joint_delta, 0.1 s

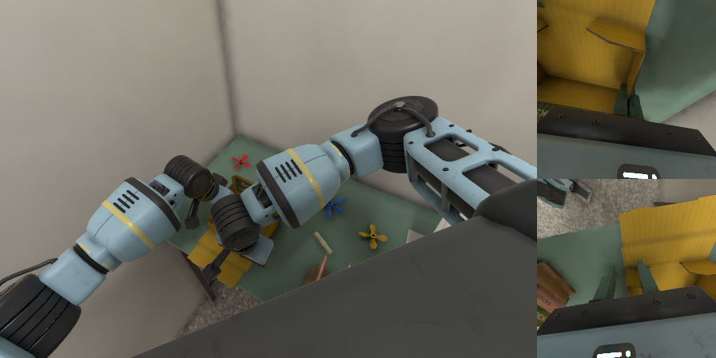R joints 94 20 -110 109 66 -78 143, 372 -73 31, 9 -11 -99, 74 67 -1, 36. L joints 70 5 -67 70 48 -69 4, 548 -58 31, 24 -32 -92, 79 61 -1, 1. Torso joints 479. Base. Head -21 50. Camera 134 -28 597, 61 -23 -76, -36 -93 0

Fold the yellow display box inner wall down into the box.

R520433470505502499382500 L500500500500500501500499 T499 B500500500
